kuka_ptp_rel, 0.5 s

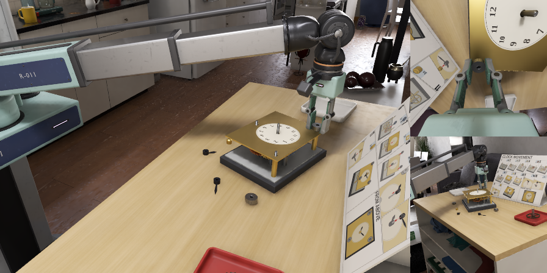R joints -22 99 214 214 0 -99 125, 862 330 96, 0 0 -100, -98 22 0, 23. Torso joints 558. Base. Camera 996 -443 489, -44 75 -50, 87 50 -1

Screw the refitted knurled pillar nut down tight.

PTP_REL {A1 0.09, A2 0.04, A3 0.3, A4 0.3, A5 0.15, A6 -0.19, A7 0.12}
GRIP(41.7)
